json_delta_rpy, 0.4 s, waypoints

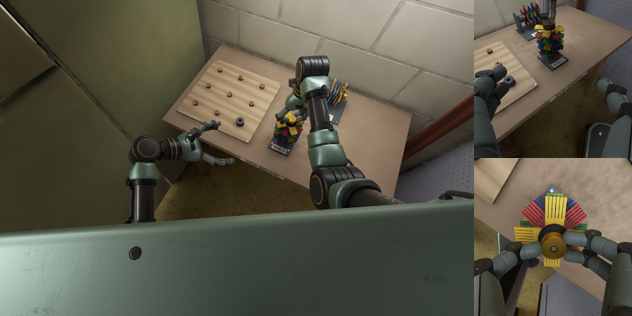R 549 -233 146, 0 0 -100, 23 -97 -1, 22, tips 0 -20 129, 12 19 131, -12 19 131. L 443 18 204, 32 -82 -47, -95 -31 -9, 114, tips 0 66 146, 12 -64 147, -12 -65 146. Base. Head -4 66. Camera 114 -5 809, 41 -3 -91, -7 -100 0

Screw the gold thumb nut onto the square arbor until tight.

{"right": {"position": {"x": 1.7, "y": -0.4, "z": 0.9}, "rotation": {"roll": 0.2, "pitch": -0.3, "yaw": -51.8}, "grip": 0.05, "thumb": {"thumb_x": 0.0, "thumb_y": 7.1, "thumb_z": -3.2}, "index": {"index_x": 0.0, "index_y": -7.9, "index_z": -4.2}, "middle": {"middle_x": 0.0, "middle_y": -7.1, "middle_z": -3.1}}, "left": {"position": {"x": 0.4, "y": 0.3, "z": -0.1}, "rotation": {"roll": -0.2, "pitch": -0.2, "yaw": 0.0}, "grip": 0.91, "thumb": {"thumb_x": 0.0, "thumb_y": -0.1, "thumb_z": 0.1}, "index": {"index_x": 0.0, "index_y": -0.1, "index_z": 0.6}, "middle": {"middle_x": 0.0, "middle_y": -0.1, "middle_z": -0.3}}, "base": {"forward": -0.3, "left": 0.3, "turn_left": 0.0}, "head": {"pan": 0.2, "tilt": 0.0}}
